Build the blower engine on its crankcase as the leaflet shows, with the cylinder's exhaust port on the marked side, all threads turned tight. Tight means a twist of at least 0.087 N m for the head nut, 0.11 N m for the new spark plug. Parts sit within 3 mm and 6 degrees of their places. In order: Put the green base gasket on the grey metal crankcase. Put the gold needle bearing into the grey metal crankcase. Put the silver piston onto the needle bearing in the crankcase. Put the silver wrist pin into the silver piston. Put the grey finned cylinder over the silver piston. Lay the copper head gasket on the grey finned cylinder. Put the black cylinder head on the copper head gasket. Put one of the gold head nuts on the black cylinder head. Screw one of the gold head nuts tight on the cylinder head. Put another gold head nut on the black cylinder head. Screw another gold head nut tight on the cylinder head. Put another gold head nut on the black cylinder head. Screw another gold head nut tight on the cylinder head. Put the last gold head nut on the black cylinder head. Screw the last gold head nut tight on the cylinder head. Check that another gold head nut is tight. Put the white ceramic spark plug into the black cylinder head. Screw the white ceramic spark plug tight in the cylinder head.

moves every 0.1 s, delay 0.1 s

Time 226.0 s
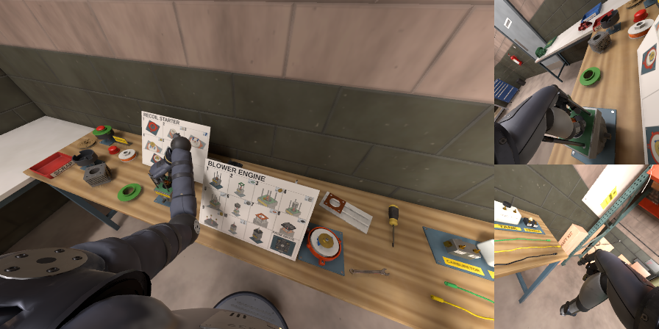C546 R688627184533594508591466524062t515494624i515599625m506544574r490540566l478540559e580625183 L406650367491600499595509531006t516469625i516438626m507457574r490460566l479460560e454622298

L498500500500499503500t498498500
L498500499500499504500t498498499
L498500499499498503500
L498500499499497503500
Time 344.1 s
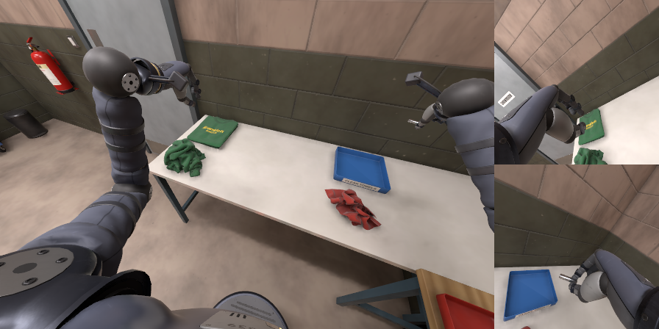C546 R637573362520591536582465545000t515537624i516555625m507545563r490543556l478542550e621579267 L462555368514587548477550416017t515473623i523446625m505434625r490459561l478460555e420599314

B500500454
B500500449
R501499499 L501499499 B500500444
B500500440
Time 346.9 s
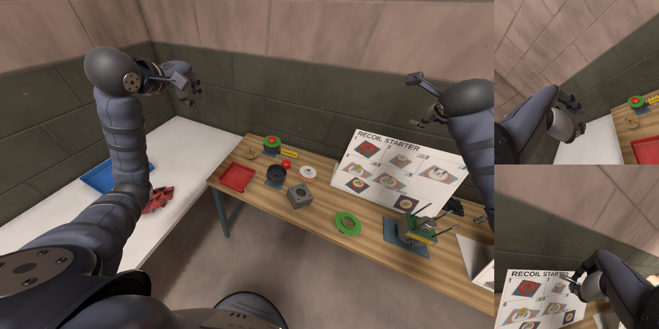C546 R637573362520591536582465544000t515537624i516555625m507545563r490543556l478542550e621579267 L462555368514587548477550416017t515473623i523446625m505434625r490459561l478460555e419599314

B500500467
R499499501 B500500472
B500500478
B500500485
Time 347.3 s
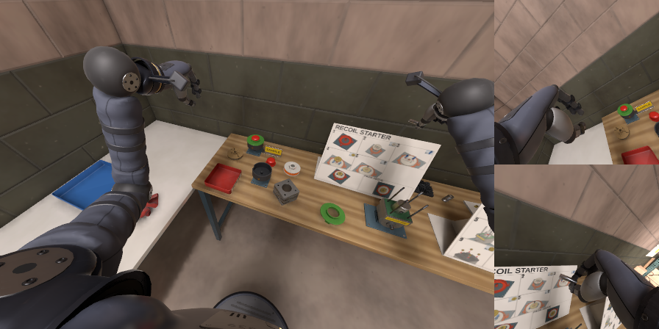C546 R637573362520591536583465544000t515537624i516555625m507545563r490543556l478542550e621579266 L462555368514587548477550416017t515473623i523446625m505434625r490459561l478460555e420599314

R498500501500499500500 L498500499 B500500492
hold
hold
hold
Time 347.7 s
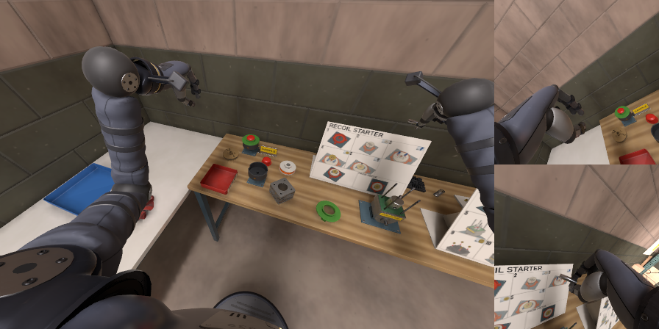C546 R636573362519591536582465545000t515537624i516555625m507545563r490543556l478542550e621579265 L461555368514587548477550416017t515473623i523446625m505434625r490459561l478460555e421599315

hold
L501500500
hold
hold
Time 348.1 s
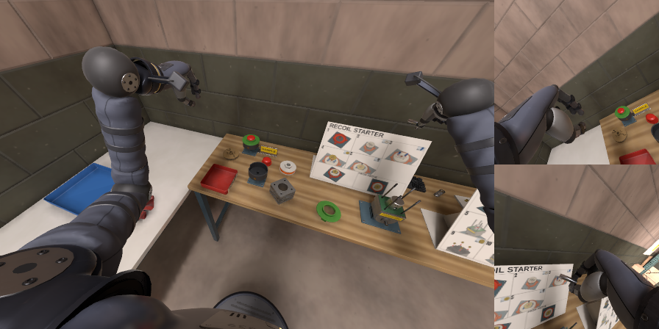C546 R636573362519591536582465545000t515537624i516555625m507545563r490543556l478542550e621579265 L461555368514587548477550416017t515473623i523446625m505434625r490459561l478460555e421599315

R500507493500503501500 L508507497500501500500
R500516484501507502500 L518515494500502500500
R501526475501510503500 L529523491499503500500
R502533469501513503500 L537528488498505501500
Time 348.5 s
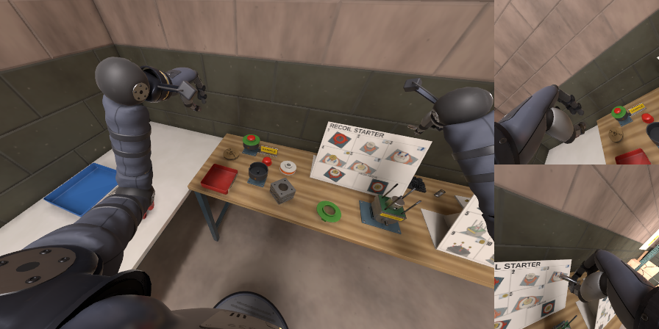C546 R636578358520591535586466539000t515537624i516555625m507545563r490543556l478542550e622581263 L467559366515587547475549417017t515473623i523446625m505434625r490459561l478460555e422601313

R501539465501515504500 L542533487498506501500
R501542462501516505500 L544536487497505501500
R500542461502517505500e503519472 L544536486496505501500
R501542461501517504500e502517473 L544536486495506501500
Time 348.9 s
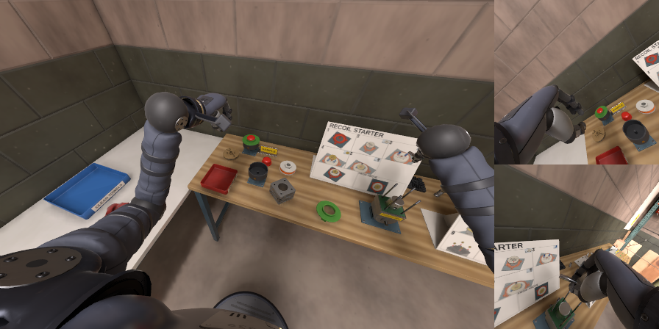C546 R637595342522592533594471518000t515537624i516555625m507545563r490543556l478542550e624591253 L485574361517589542468545417017t515473623i523446625m505434625r490459561l478460555e429610309

R501543462500517504500e500517475 L545536487495506501500
R501544463500517505500 L545536487496506501500
R503546466500517505500 L545537487496506500500
R504547469499517504500 L544537487497506499500
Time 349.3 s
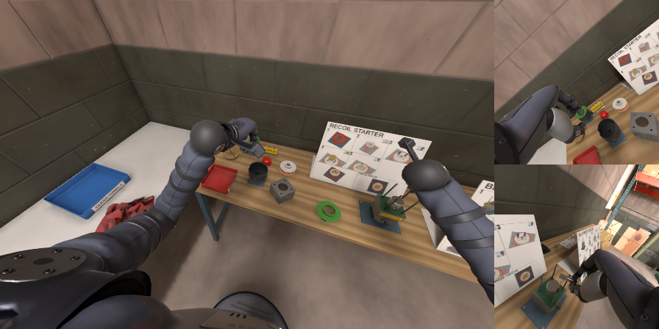C546 R638614325523593528597478492000t515537624i516555625m507545563r490543556l478542550e624598241 L506591355519592535459539417017t515473623i523446625m505434625r490459561l478460555e438617304

R505548476498517503500 L544536486499506498500
R506547484498515503500e490515496 L544537486500506498500
R506540493498511502500e491511501 L544537486502506497500e503510485
R506531500499508501500e491509505 L544537486504506495500e498508486
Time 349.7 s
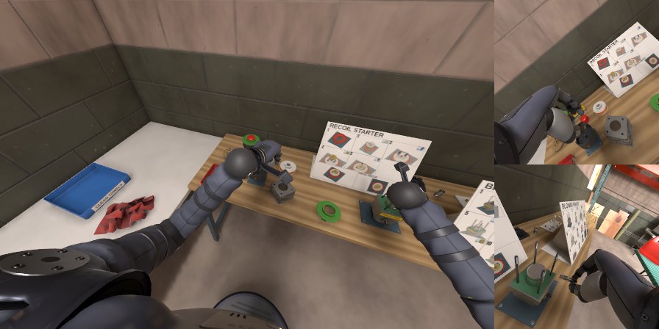C546 R640635316525595521594482470000t515537624i516555625m507545563r490543556l478542550e620606235 L526607349524592531453539421017t515473623i523446625m505434625r490459561l478460555e445624295

R504525506 L542538486507505494500e498509483
R504520509500502500500 L542538485510505492500e499509483
R504517510 L543538484514505491500e503513476
R503514509 L542537485516504490500e511516466
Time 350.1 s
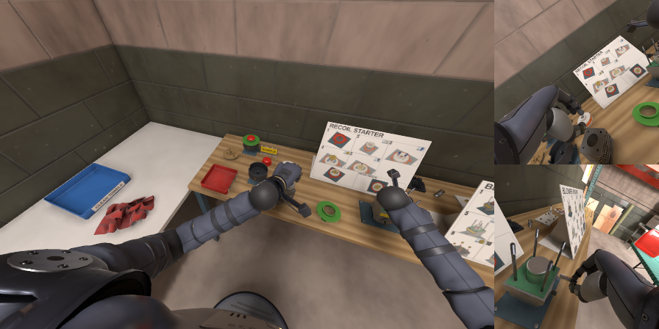C546 R643646318525595518592483464000t515537624i516555625m507545563r490543556l478542550e616610238 L545623343535585540451553430017t515473623i523446625m505434625r490459561l478460555e445628289

R502508506 L536532487516504490500
L528526489515503491500
Rt504516494i503485494 L524523491514502492500
L521520492513501493500e523507464
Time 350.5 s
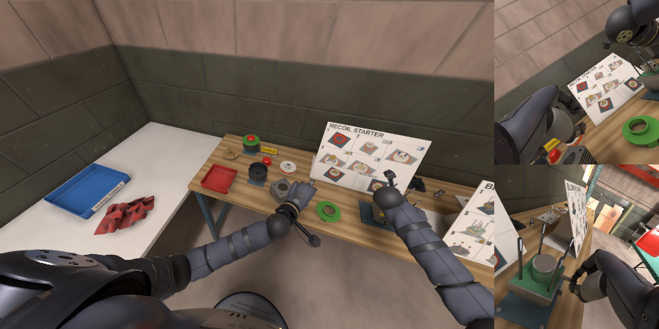C546 R643649321525595518592482464000t515537624i516555625m507545563r490543556l478542550e614610240 L561636338547568556457573447017t515473623i523446625m505434625r490459561l478460555e451634273

L518518493511501494500e518503479
L517517493510501495500e512499497
L517516494510501495500e507496516
L515513495510501494500e505493529
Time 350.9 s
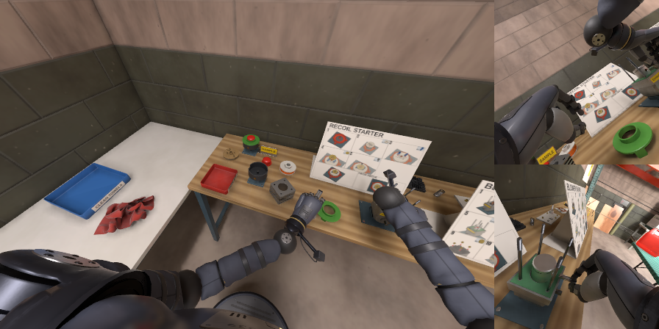C546 R643649321525595519592483464000t516537624i518555625m507545563r490543556l478542550e614611240 L570644335553554565462584461017t515473623i523446625m505434625r490459561l478460555e459636264

L512511496509501495500e506492529
L506505498505500497500e505494517
L502501499e502498506
Le500500501
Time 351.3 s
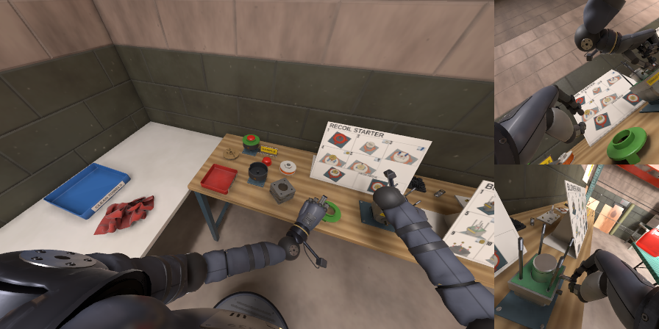C546 R643649320525595519592483464000t516537624i518555625m507545563r490543556l478542550e614610240 L574647334557544570467590471017t515473623i523446625m505434625r490459561l478460555e462633274

hold
hold
hold
hold
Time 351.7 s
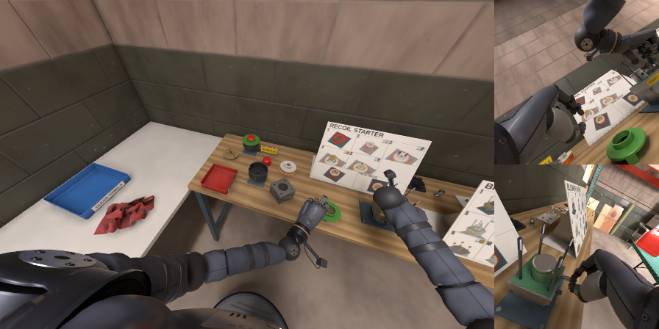C546 R643649321525595519592483464000t516537624i518555625m507545563r490543556l478542550e615610240 L574647334557544570467590470017t515473623i523446625m505434625r490459561l478460555e462633274

hold
R500500502501501500500
R501501505501502500500
R501502507502503499500
R501501506502503499500
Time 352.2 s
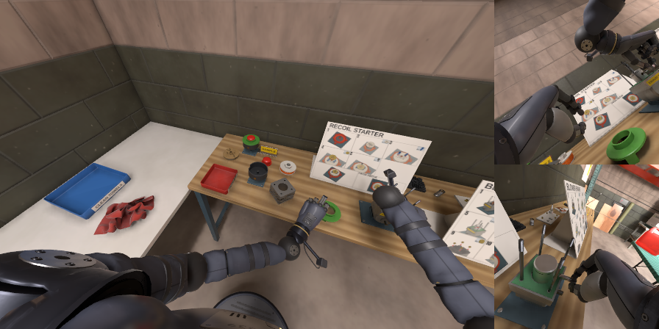C546 R643649322525595519591483463000t516537624i518555625m507545563r490543556l478542550e614611242 L574647334557544570467590470017t515473623i523446625m505434625r490459561l478460555e462633275

R500500503
L500499500
hold
hold
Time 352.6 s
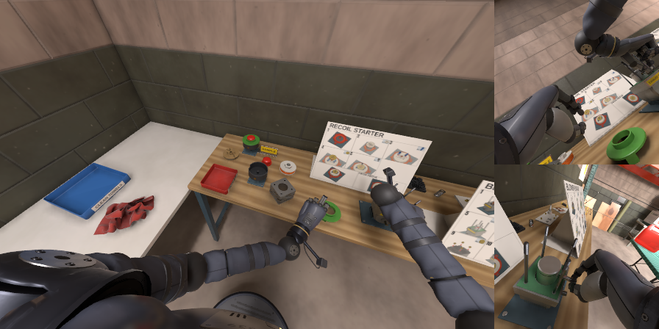C546 R644650323527594520590483460000t516537624i518555625m507545563r490543556l478542550e613611243 L574647334557544570467590470017t515473623i523446625m505434625r490459561l478460555e462633274

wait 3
R500500500
R501500501
R501500503
R501500503
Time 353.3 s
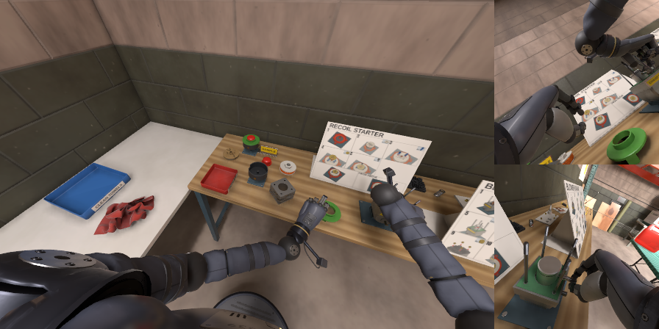C546 R644650324527594520590483460000t516537624i518555625m507545563r490543556l478542550e613611243 L574647334557544570467590470017t515473623i523446625m505434625r490459561l478460555e462633275

R501500503501500499500
R501499502
R500499502500501500500
R501500503
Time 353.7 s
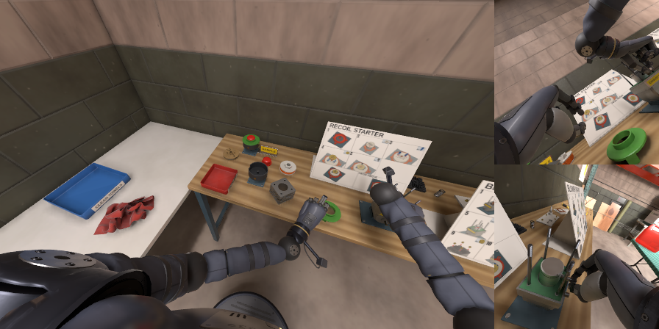C546 R644650325528594521590482460000t517537624i518555625m507545563r490543556l478542550e612611244 L574647334557544570467590470017t515473623i523446625m505434625r490459561l478460555e462633275

R502500504
R501499505
R501500504
R501500504
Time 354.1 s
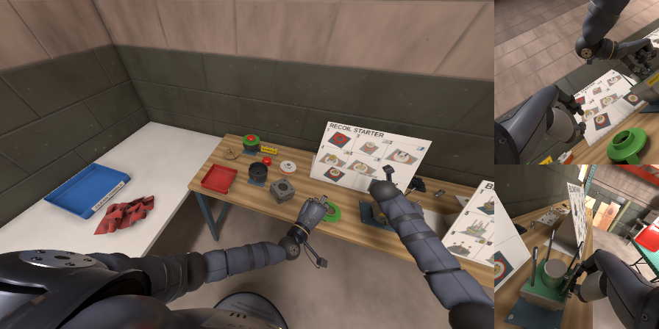C546 R645650327527594520590483459000t517537624i518555625m507545563r490543556l478542550e612611246 L574647334557544570467590470017t515473623i523446625m505434625r490459561l478460555e462633274

R501500503
hold
hold
R500499500
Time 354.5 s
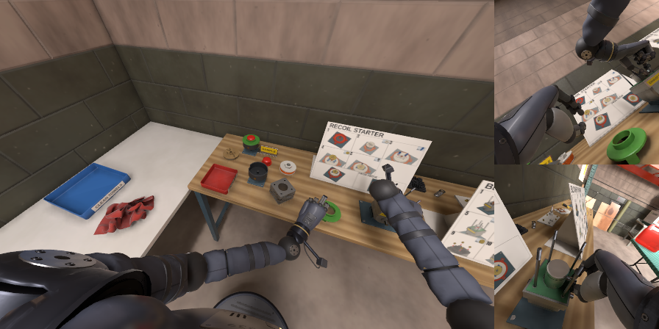C546 R646650328527594520590483459000t517537624i518555625m507545563r490543556l478542550e611611247 L574647334557544570467590470017t515473623i523446625m505434625r490459561l478460555e462633274

hold
Rt504515494i501484493
hold
hold
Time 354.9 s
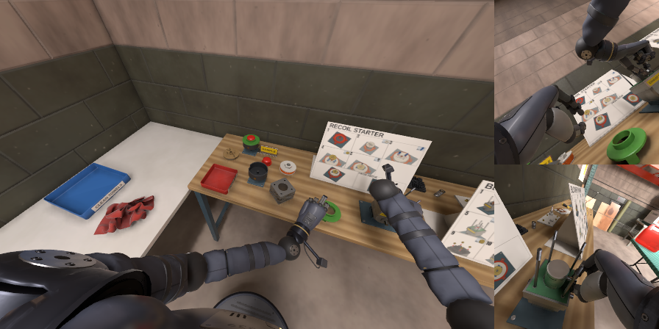C546 R646650328527594520590483459000t517537624i517555625m507545563r490543556l478542550e611611248 L574647334557544570467590470017t515473623i523446625m505434625r490459561l478460555e462633274

hold
Rt501508498i501492498
Rt499500500i500500501
R500500500t500498500i500501500
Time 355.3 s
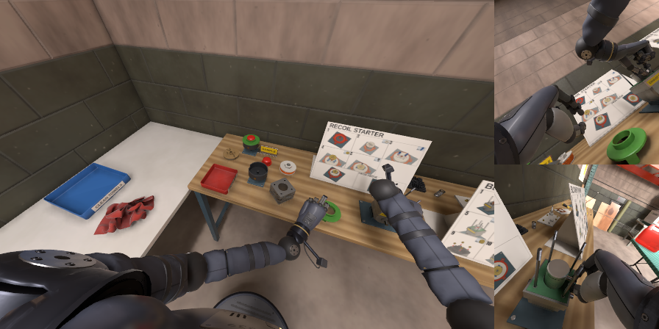C546 R646650328527594520590483459000t517536624i516555626m507545563r490543556l478542550e611611248 L574647334557544570467590470017t515473623i523446625m505434625r490459561l478460555e462633275

Rt500497500i500502499
Ri500502499
hold
Rt501500500
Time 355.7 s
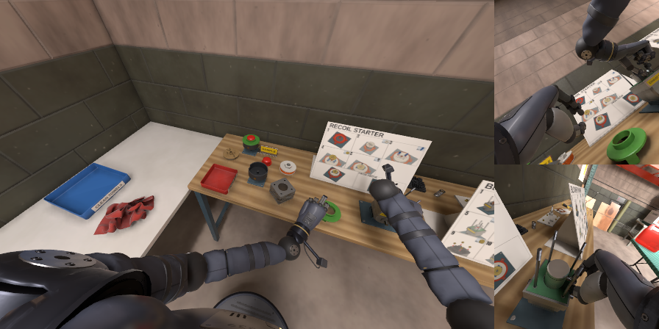C546 R646650328527594520590483459003t517533624i516557625m507545563r490543556l478542550e611611248 L574647334557544570467590470017t515473623i523446625m505434625r490459561l478460555e462633275

Rt500501500i499503500m500500502r500499502l500499501
R499500499t499500500i499503500m500500504r500497503l501498505
R499500496t498499500i499503500m500499504r500498506l500499504
R498500494m500499507r500499504l501498504
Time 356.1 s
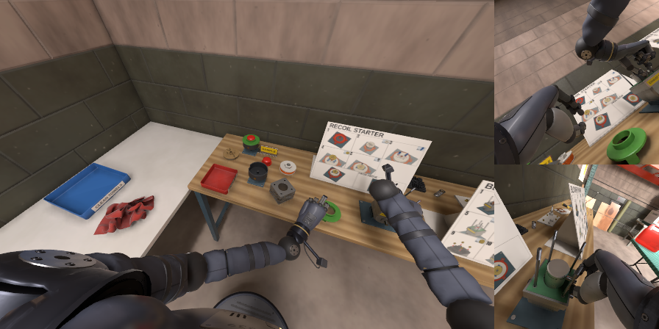C546 R645650327527594520590483459004t516533624i516560625m507545566r491541558l478540553e611611247 L574647334557544570467590470017t515473623i523446625m505434625r490459561l478460555e462633274

R498500494i500501500m500500504r500500503l500499504
R498500495500499500500m500501504r500500502l501499504
R498499495501498500500m500500502r500500502l500500504
R497499494502498500500m500500502r500500502l500500502
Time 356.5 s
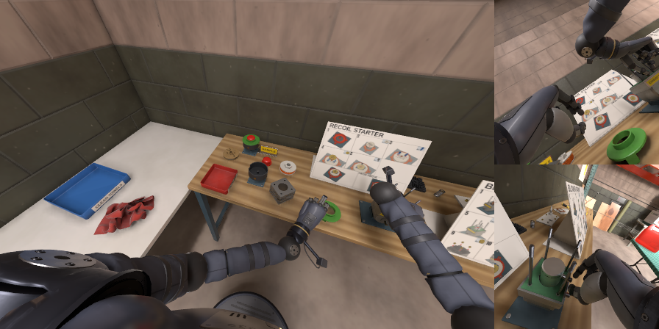C546 R645650325527594521590483460006t515532624i516562625m507544571r491540562l479539558e612611245 L574647334557544570467590470017t515473623i523446625m505434625r490459561l478460555e462633275

R498500494504495500500r500500502l500500501
R498501497507490499500m499500502r500500502
R497501497510486498500e513495469
R497501496512483498500r499500501
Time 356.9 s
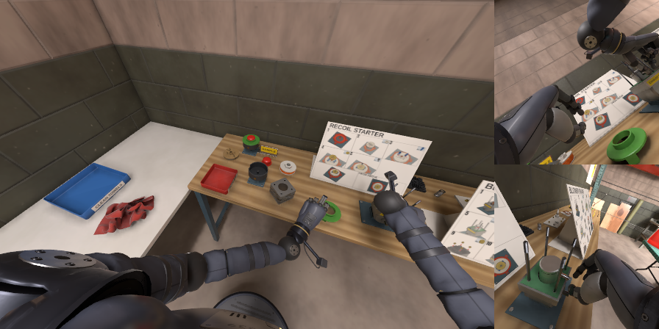C546 R643650324525591531594485469006t515532624i516562625m506544573r491540565l478539559e614612238 L574647334557544570467590470017t515473623i523446625m505434625r490459561l478460555e462633274

R497501496513480498500
R497500496514480498500
R497500496513482499500r500500501
R497500497511484499500
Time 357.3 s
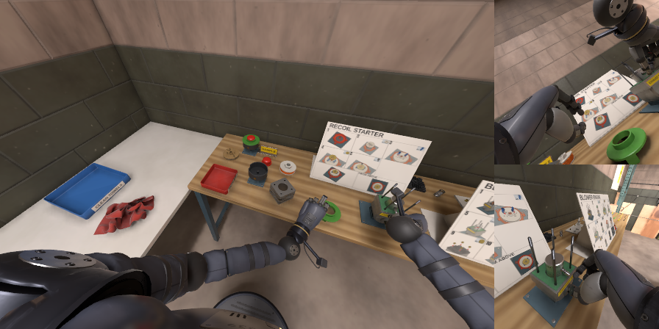C546 R642650323516582555599485494006t515532624i516562625m506544574r490540565l478539560e621607221 L574647334557544570467590470017t515473623i523446625m505434625r490459561l478460555e462633275

R498501499509488499500
R499501501506492500500
R500500502503496500500
R501500504
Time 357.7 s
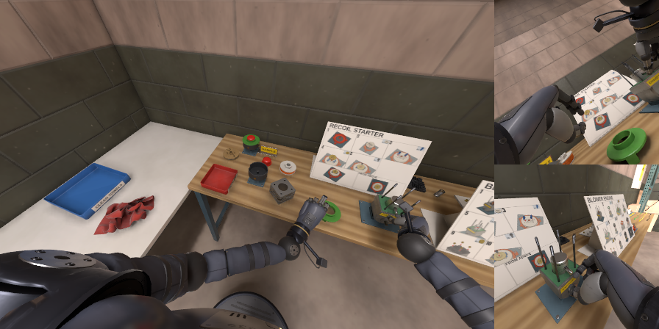C546 R641650323506575566598485509006t515532624i516562625m506544574r490540566l478539560e624603212 L574647334557544570467590470017t515473623i523446625m505434625r490459561l478460555e462633275

R502500505
R502500506
R502500506
R501500505
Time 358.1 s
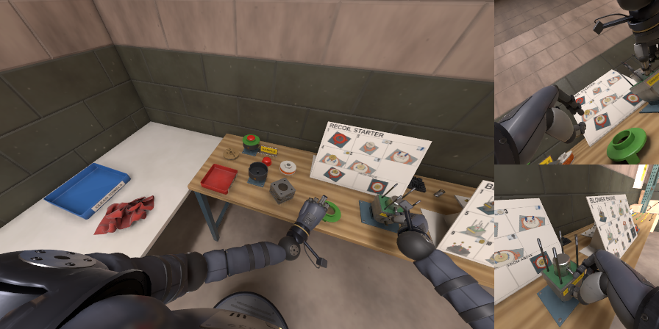C546 R642650325506575566598484509006t515532624i516562625m506544574r490540566l478539560e623603213 L574647334557544570467590470017t515473623i523446625m505434625r490459561l478460555e462633275

R502499505
R502499505
R502500505
R501500505
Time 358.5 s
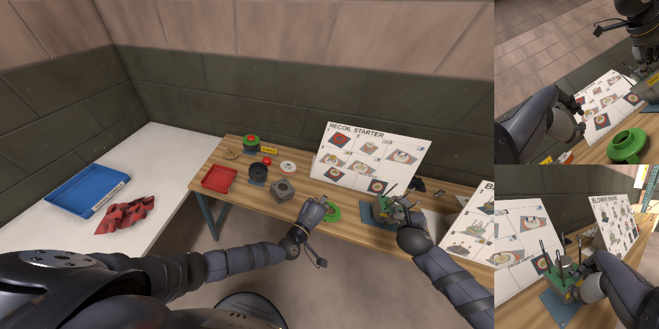C546 R642650328506575566598484509006t515532624i516562625m506544574r490540566l478539560e623604215 L574647334557544570467590470017t515473623i523446625m505434625r490459561l478460555e462633275

R502500505
R502500504
hold
hold
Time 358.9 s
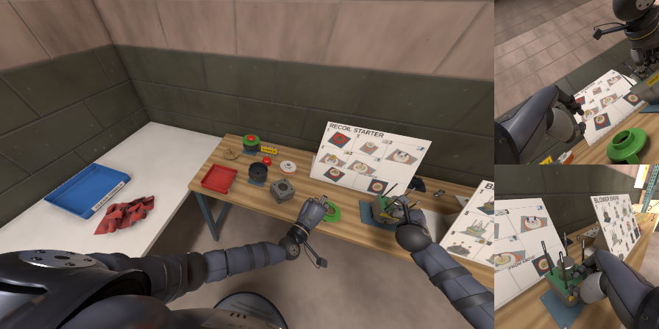C546 R643650329506575566598484509006t515532624i516562625m506544574r490540566l478539560e622605216 L574647334557544570467590470017t515473623i523446625m505434625r490459561l478460555e462633274

hold
hold
R498500496e503495497
R497499492
R495497486
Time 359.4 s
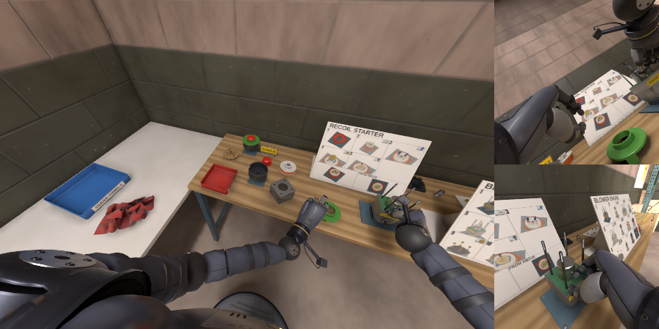C546 R643650329506575566598484509006t515532624i516562625m506544574r490540566l478539560e623604216 L574647334557544570467590470017t515473623i523446625m505434625r490459561l478460555e462633274

R493494481
R493486480
R493479481
R494480484
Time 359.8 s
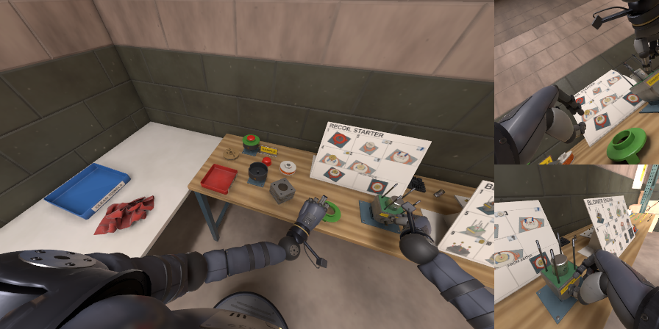C546 R640647321506575566598484509006t515532624i516562625m506544574r490540566l478539560e625600210 L574647334557544570467590470017t515473623i523446625m505434625r490459561l478460555e462633275

R496485489
R497492495
R499497499
hold
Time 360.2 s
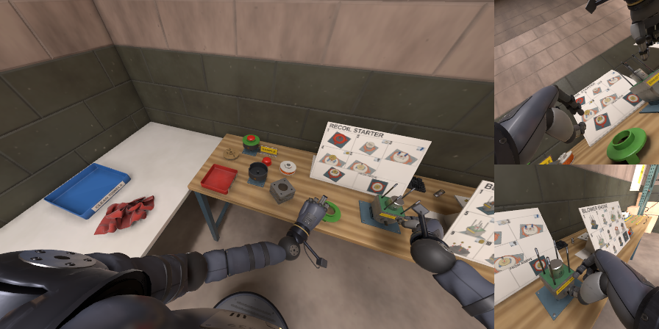C546 R638640316506575566598484509006t515532624i516562625m506544574r490540566l478539560e628594206 L574647334557544570467590470017t515473623i523446625m505434625r490459561l478460555e462633275

R500500500
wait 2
R502507506500499499500
R504514513500498498500
R505519517500497497500e494515513
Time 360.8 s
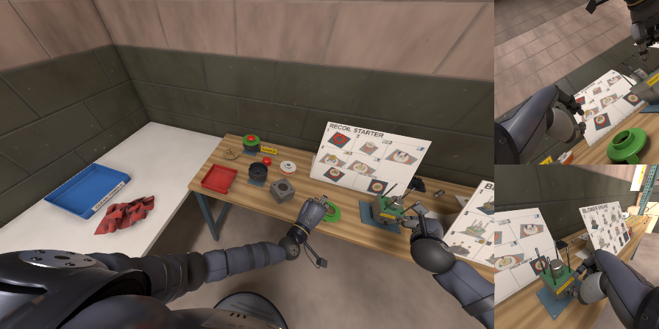C546 R639641317506575566598484509006t515532624i516562625m506544574r490540566l478539560e628595206 L574647334557544570467590470017t515473623i523446625m505434625r490459561l478460555e462633275

R506520518500497497500
R506515516500497498500
R504510514
R504505512
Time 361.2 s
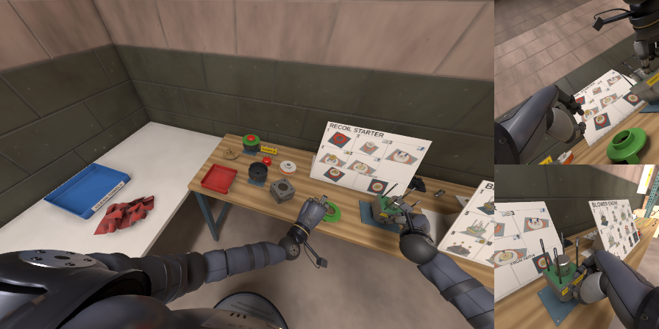C546 R641649325506575566597480514006t515532624i516562625m506544574r490540566l478539560e624601211 L574647334557544570467590470017t515473623i523446625m505434625r490459561l478460555e462633274

R503501509
R502499506
R502500504
R501500503
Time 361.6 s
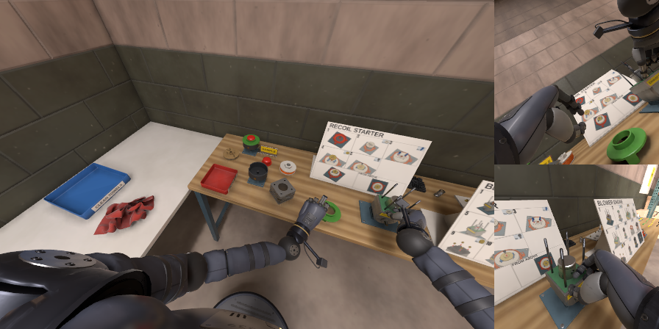C546 R643650329506575566597480514006t515532624i516562625m506544574r490540566l478539560e623604215 L574647334557544570467590470017t515473623i523446625m505434625r490459561l478460555e462633274

R500499503
hold
hold
hold
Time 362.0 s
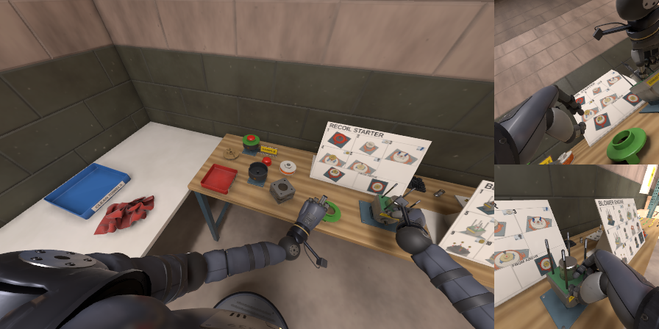C546 R643650330506575566597480514005t515532624i516561625m506544574r490540566l478539560e623604216 L574647334557544570467590470017t515473623i523446625m505434625r490459561l478460555e462633275

hold
Ri500501501
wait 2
Ri499502500
R500500499
R497500492
R494498483
R492490478i500501500
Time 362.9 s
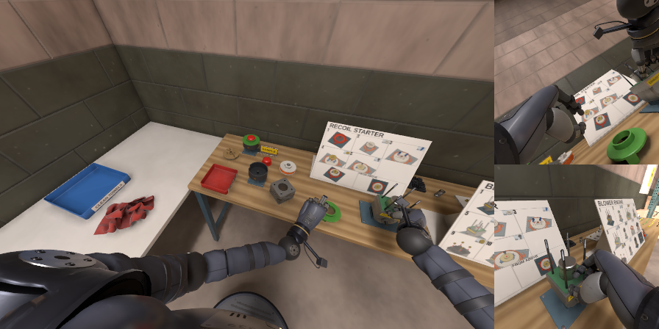C546 R643650328506575566597480514006t515532624i515562625m506544574r490540566l478539560e623604214 L574647334557544570467590470017t515473623i523446625m505434625r490459561l478460555e462633274

R492483478i500499500e511480483
R494481483i500499500
R495483488i499500500
R497490494i500501500
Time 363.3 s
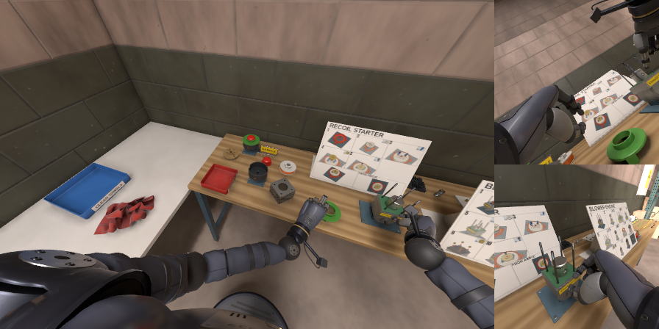C546 R640644320506575566597480514006t515532624i515561625m506544574r490540566l478539560e627596208 L574647334557544570467590470017t515473623i523446625m505434625r490459561l478460555e462633275

hold
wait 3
Lt500501501i501498501
Lt500509502i502485504m499493501r500502504l501500501
Lt500520503i500474504m499482502r499501528l503505511
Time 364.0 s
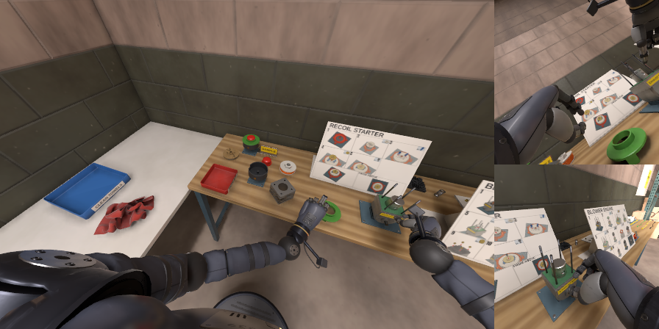C546 R639641318506575566597480514006t515532624i516562625m506544574r490540566l478539560e628594206 L574647334557544570467590470018t515473624i523446625m505434625r490459561l478460555e462633274

Lt500531500i499460500m499468501r497477554l501495539
Lt500531498i497464497m500473501r495448556l495463551
Li497477496m501483499r498439533l492433534
Li498488497m501488498l494444511
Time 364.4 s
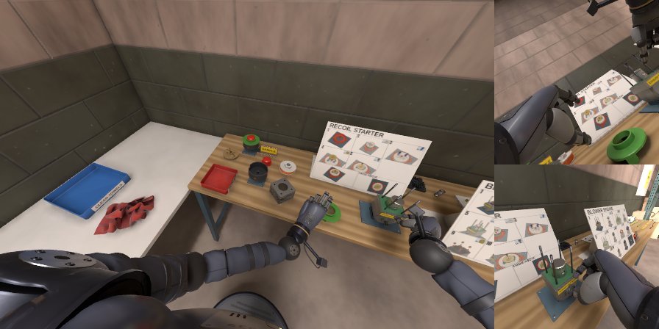C546 R639641318506575566597480514006t515532624i516562625m506544574r490540566l478539560e628594206 L574647334557544570467590470080t515502625i523407627m503406628r488441614l479457594e462633274

Lm500492498r502482499l497471496
Lr501490499l499491496
Lr500493499l499495498
hold
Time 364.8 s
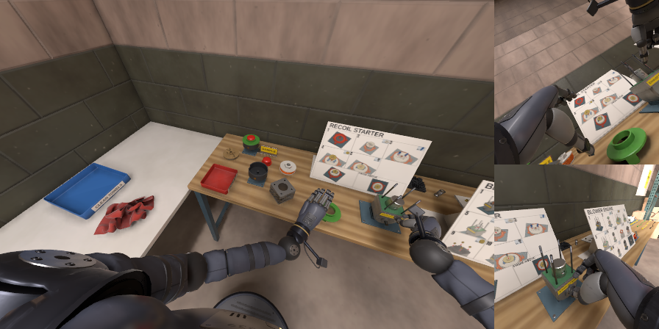C546 R639641318506575566597480514006t515532624i516562625m506544574r490540566l478539560e628594206 L574647334557544570467590470096t515512623i521395625m504394626r488398622l473401605e462633275

R498495500498499498500 L497499502499501502500i500499500
R495486501495497495500 L493497507496502505500l500498499
R492479503493496493500 L490495510494502508500
R490476504492495493500 L488495510493502509500
